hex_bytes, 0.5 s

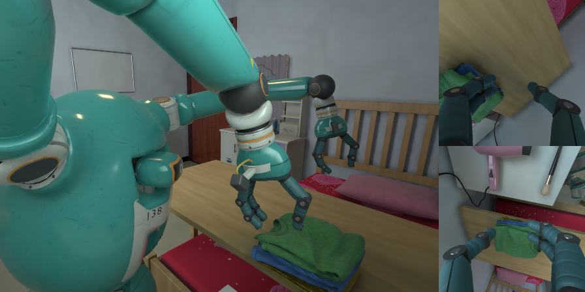R 104 230 388, 29 95 6, -80 21 56, 53, tips 0 -36 146, 12 34 146, -12 34 147. L 356 227 691, 27 96 -13, 96 -27 -3, 53, tips 0 36 146, 12 -34 146, -12 -34 147. Base. Camera 1273, 0 24 97, 100 -1 0

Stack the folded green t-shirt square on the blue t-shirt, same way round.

91D9C16D97CF7D876F943800800800800800800800800800A3374070A76C8AA60E939800800800800800800800800800800800800
